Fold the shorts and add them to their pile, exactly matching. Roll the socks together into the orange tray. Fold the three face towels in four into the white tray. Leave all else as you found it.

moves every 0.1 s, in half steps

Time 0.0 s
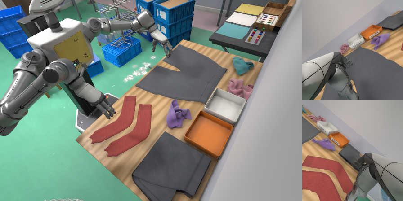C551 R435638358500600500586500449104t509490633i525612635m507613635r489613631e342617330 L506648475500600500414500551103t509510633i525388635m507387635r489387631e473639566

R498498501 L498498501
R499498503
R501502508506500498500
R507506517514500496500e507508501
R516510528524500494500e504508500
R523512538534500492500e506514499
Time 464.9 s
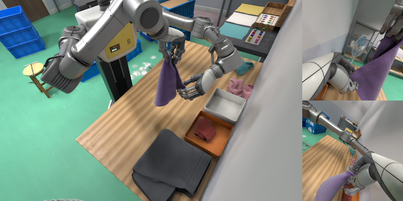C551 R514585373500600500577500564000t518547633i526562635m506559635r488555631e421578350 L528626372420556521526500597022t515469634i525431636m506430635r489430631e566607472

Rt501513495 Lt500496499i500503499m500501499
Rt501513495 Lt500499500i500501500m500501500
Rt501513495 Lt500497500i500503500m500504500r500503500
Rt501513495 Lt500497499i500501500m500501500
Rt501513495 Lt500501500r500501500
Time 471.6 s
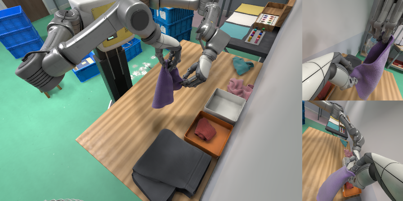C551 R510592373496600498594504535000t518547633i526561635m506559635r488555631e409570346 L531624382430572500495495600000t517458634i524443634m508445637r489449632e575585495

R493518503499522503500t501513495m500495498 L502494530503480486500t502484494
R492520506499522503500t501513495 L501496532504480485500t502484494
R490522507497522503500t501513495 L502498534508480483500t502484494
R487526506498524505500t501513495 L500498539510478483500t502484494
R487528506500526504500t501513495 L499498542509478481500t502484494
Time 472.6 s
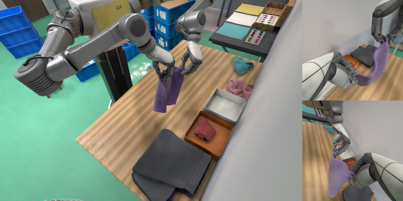C551 R505607375487599501599513492000t518547633i526561635m506559635r488555631e405574346 L533625402459591492454487588000t517458634i524443634m508445637r489449632e577570511

R488530507500522504500t501513495 L493498534514484483500t502483494e498478490
R488530507500520504500t501513495 L491500530516486487500t502483494e497478484
R489532505500520504500t501513495 L490502528514486487500t502483494e496482480
R489532505500522504500t501513495 L490502526516484487500t502483494
R490532507502522504500t501513495 L488502527516486487500t502483494
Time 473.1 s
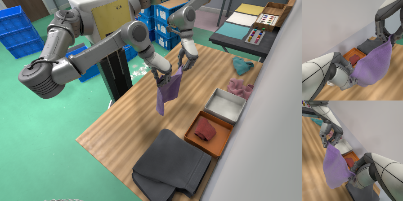C551 R503616376484599504595517473000t518547633i526561635m506559635r488555631e406578346 L532626409471596499441483579000t517458634i524443634m508445637r489449632e577565508

R490532507501520502500t501513495 L485500526516486487500t502483494m498510495
R490532507502518504500t501513495 L484502524517488488500t502483494i499507497
R490530507502518504500t501513495 L486500523515488489500t502483494
R492528506502518504500t501513495e507510501 L485502522515490489500t502483494
R491524504499516503500t501513495 L486502519513490490500t502483494
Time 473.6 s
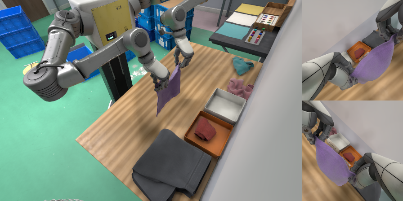C551 R501623378482598508589520459000t518547633i526561635m506559635r488555631e406582346 L529627415480598508432480570000t517458634i525443634m507444637r489449632e575562501

R491520504499512503500t501513495 L490502517512492493500t502483494
R493516505501510502500t501513495 L491498515508492494500t502483494
R495512504501508502500t501513495 L494498511507494495500t502483494
Rt501513495 L496498506t502483494
Rt501513495 Lt502483494
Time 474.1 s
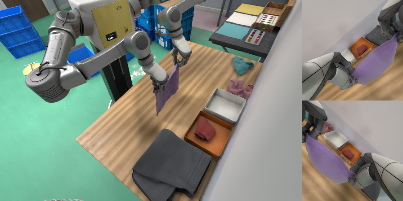C551 R500628378481598510585521452000t518547633i526561635m506559635r488555631e407584346 L528627418484598514427479564000t517458634i525443634m507444638r489449632e574560497

Rt501513495 Lt502483494
Rt501513495 Lt502483494
Rt501513495 Lt502483494
Rt501513495 Lt502483494
R500500504t501513495 Lt502483494
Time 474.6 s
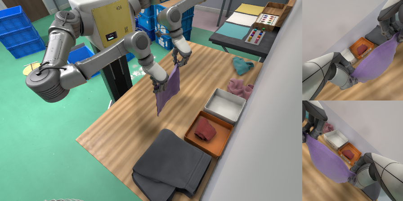C551 R500628378481598510585521452000t518547633i526561635m506559635r488555631e407584346 L528627418484598514427479564000t517458634i525443634m507444638r489449632e574560497

Rt501513495 Lt502483494
Rt501513495 Lt502483494
Rt501513495 Lt502483494
Rt501513495 Lt502483494
Rt501513495 Lt502483494
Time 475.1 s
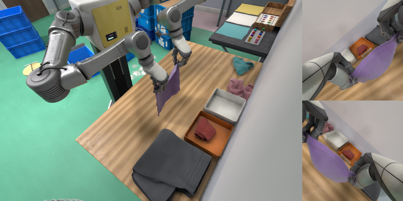C551 R500628378481598510585521452000t518547633i526561635m506559635r488555631e407584346 L528627418484598514427479564000t517458634i525443634m507444638r489449632e574560497

Rt501513495 Lt502483494
Rt501513495 Lt502483494
Rt501513495 Lt502483494
Rt501513495 Lt502483494
Rt501513495 Lt502483494
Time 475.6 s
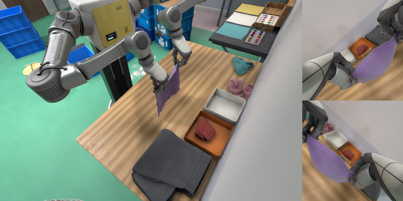C551 R500628378481598510585521452000t518547633i526561635m506559635r488555631e407584346 L528627418484598514427479564000t517458634i525443634m507444638r489449632e574560497

Rt501513495 Lt502483494
Rt501513495 Lt502483494
Rt501513495 Lt502483494
Rt501513495 Lt502483494
Rt501513495 Lt502483494
